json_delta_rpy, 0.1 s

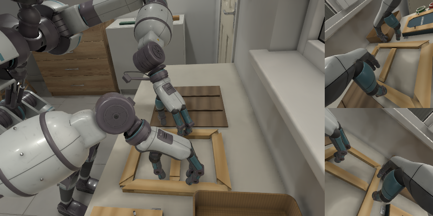R 786 -308 70, 2 0 -100, 99 16 2, 54, tips 21 21 153, 30 95 155, 6 96 155. L 727 -111 69, 0 1 -100, -84 54 0, 73, tips 22 -11 154, 29 -104 155, 6 -105 155. Camera 902 -680 548, -28 78 -55, 96 28 -9

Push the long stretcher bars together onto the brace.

{"right": {"position": {"x": -8.4, "y": -10.4, "z": -2.6}}, "left": {"position": {"x": 6.9, "y": 6.7, "z": -3.1}, "rotation": {"roll": -0.1, "pitch": -0.2, "yaw": -2.9}}}
